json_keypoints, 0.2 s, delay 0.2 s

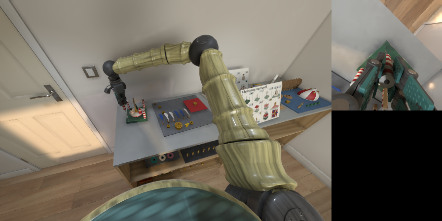R 804 40 1015, 0 1 -100, 94 34 1, 15. Base. Head -21 42. Camera 128 -30 1489, 69 -26 -68, -35 -94 0
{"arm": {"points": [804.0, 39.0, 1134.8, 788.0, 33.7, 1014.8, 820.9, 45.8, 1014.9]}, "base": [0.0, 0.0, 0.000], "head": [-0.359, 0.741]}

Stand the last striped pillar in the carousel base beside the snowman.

{"arm": {"points": [805.0, 38.2, 1126.7, 791.2, 33.8, 1006.6, 819.5, 44.2, 1006.8]}}
